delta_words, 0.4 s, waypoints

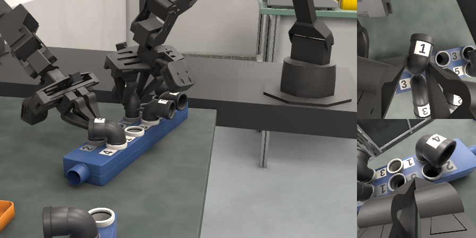R -134 330 844, 68 64 -36, -49 2 -87, 0. L -82 300 929, -28 91 30, 74 1 67, 30. Camera 377, 1 34 94, 100 -2 0

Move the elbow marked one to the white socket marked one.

R right 0 L left 6 up 13 away 2 tipnear 1 cw 9 tipleft 1 close 10
